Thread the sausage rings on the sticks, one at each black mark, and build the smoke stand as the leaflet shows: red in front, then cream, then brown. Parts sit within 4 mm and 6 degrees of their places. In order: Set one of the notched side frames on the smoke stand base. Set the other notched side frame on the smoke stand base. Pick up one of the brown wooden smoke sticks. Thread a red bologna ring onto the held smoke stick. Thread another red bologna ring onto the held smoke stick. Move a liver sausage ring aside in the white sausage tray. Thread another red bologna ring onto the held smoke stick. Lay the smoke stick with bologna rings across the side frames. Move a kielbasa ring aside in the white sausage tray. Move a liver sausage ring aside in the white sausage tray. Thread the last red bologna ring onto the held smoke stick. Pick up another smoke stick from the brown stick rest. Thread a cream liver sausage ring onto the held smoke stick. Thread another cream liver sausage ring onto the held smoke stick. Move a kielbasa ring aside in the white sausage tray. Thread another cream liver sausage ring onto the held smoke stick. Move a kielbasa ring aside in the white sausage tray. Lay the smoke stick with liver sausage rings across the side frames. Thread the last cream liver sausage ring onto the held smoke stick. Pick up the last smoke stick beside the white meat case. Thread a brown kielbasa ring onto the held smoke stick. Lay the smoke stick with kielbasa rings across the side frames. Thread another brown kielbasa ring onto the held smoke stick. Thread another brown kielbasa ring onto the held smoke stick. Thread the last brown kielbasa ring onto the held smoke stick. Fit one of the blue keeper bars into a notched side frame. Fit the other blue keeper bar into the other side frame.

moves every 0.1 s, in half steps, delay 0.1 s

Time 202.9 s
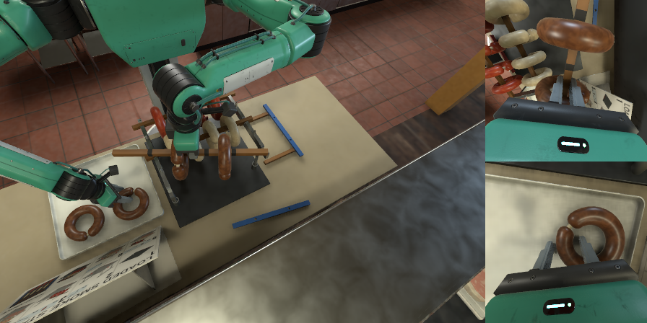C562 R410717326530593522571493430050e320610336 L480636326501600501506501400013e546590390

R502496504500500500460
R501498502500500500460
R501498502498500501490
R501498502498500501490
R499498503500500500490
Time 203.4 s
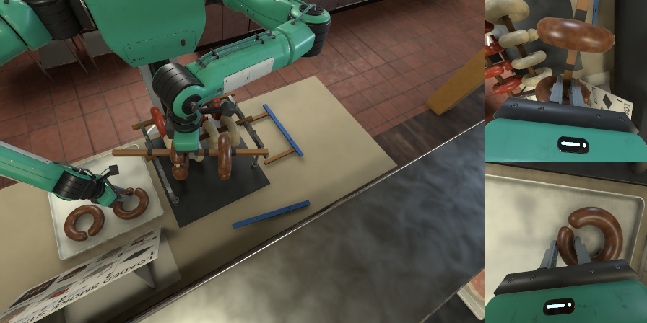C562 R410717326530593521571493430033e320610336 L480636326501600501506501400013e546590390

R500498504500500500490
hold
hold
R501498502
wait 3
R501478502
R498456501
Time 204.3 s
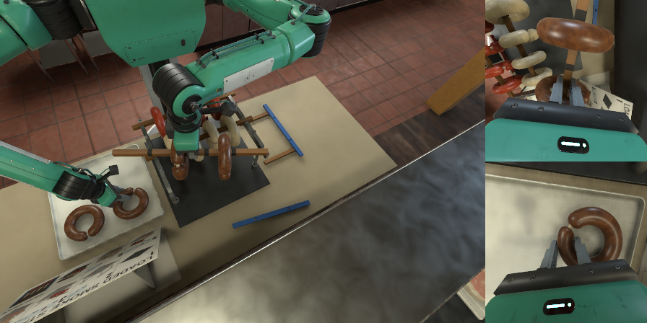C562 R410717326530593522571494430032e320610336 L480636326501600501506501400013e546590390

R492430497499500498500
R485410491497500497500e462466528
R473396484496502495500
R462392475496502495500
R455394470495502494500
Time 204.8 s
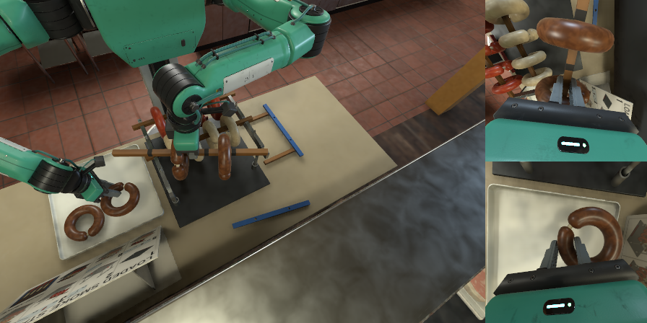C562 R406698323531593520570491429032e311604344 L480636326501600501506501400013e546590390

R455394468493502494500
R457392469493504494500
R460392470494504492500
R467388476496502482500
R479388483497500469500
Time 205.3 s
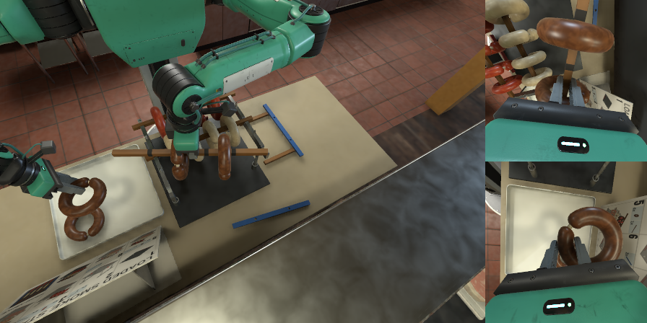C562 R394669314537592514568483428032e297602360 L480636326501600501506501400013e546590390

R503406497497498455500
R527430510499498445500
R542452520499498441500
R550466528501496440500
R553478533503494439500
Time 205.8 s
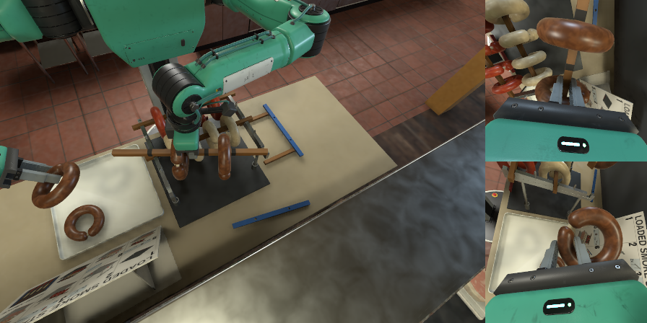C562 R396647314572568514555456429032e290605372 L480636326501600501506501400013e546590390

R554486532503496439500
R555492534503496439500
R555496539503494439500
R555500539502494442500
R555502539503494444500
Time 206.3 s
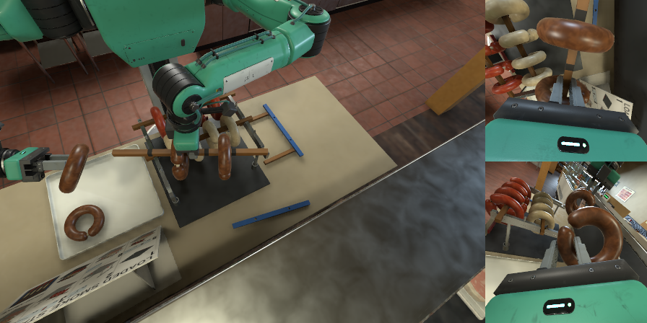C562 R411644322596518520527434430032e291606371 L480636326501600501506501400013e546590390

R552504538503496448500
R545506532503496454500
R533504524502498466500
R522502519501498478500
R510498513499500489500
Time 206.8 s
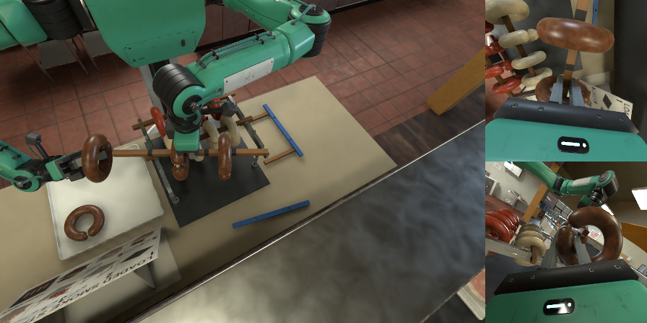C562 R423645331594474523499431427032e302607353 L480636325501600501506501400013e546590390

R503496507498500496500
hold
R502498504
R506498504
R520494506498496501500
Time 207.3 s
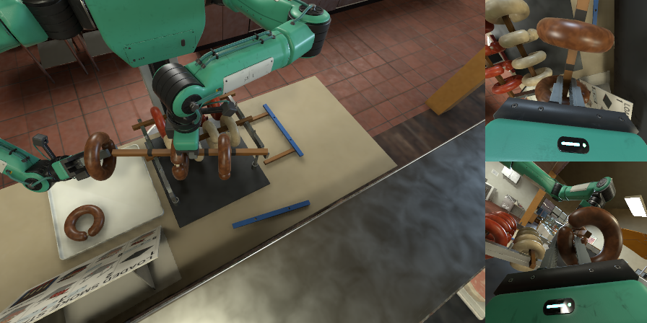C562 R425646332592469524496431427032e304608351 L480636326501600501506501400013e546590390

R536492508498492501500
R561494509500492500500
R581498509
R587498508
R581500509
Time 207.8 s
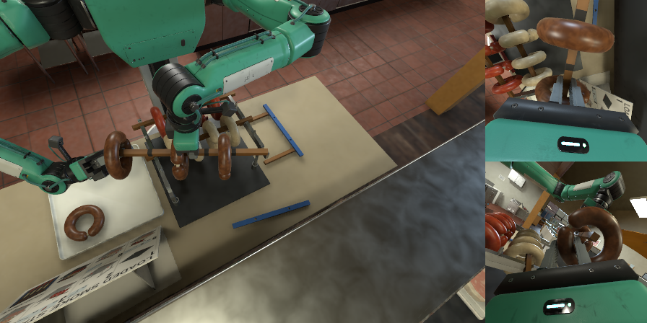C562 R437645333591469528499431427032e313610342 L480636326501600501506501400013e546590390

R563502508e551510461
R545504508
R534508507
R524510504
R515506504
